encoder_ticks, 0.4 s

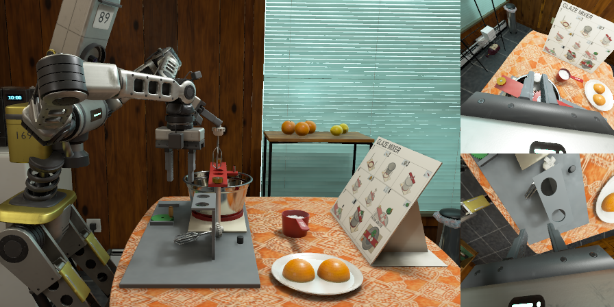R joints 134 58 -126 116 -69 83 151, 383 -261 973, 0 0 -100, 98 -21 0, 42. L joints 125 16 -104 115 -112 92 -69, 472 49 1075, 79 21 -57, 25 -97 -1, 14. Torso joints 346. Base. Camera 473 -1291 1227, 3 98 -19, 100 -3 1
3570,2708,609,3364,1259,2993,3768,42,3475,2229,862,3353,773,3100,1263,14,346,0,0,2048

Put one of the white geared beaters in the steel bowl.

3570,2707,609,3364,1259,2993,3768,42,3455,2223,844,3365,749,3096,1290,0,346,0,0,2048
